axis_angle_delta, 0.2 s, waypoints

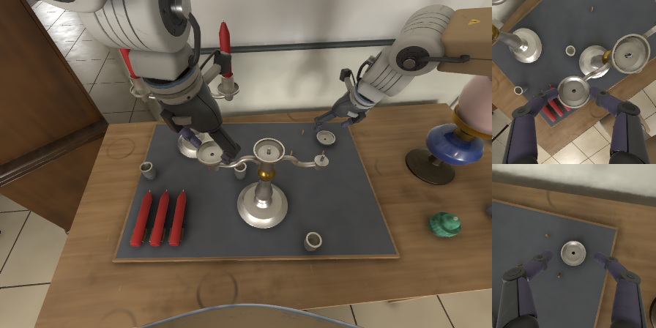R 561 -247 75, 37 8 -93, 19 -98 0, 65, tips 0 -41 146, 0 40 147. L 353 55 225, 17 -12 -98, -56 -83 0, 47, tips 0 32 146, 0 -32 146. Base. Head -1 54. Camera 100 -2 529, 59 -1 -81, -1 -100 0

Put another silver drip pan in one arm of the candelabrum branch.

right position: 0.0 0.0 0.0; gripper: 6.5; thumb: 0.0 0.0 0.0; index: 0.0 0.0 0.0
left position: 0.0 0.0 -0.4; rotation: -0.66 -0.70 -0.29 0.1; gripper: 3.3; thumb: 0.0 -1.0 -0.2; index: 0.0 1.4 -0.3
base: 0.0 0.0 0.0
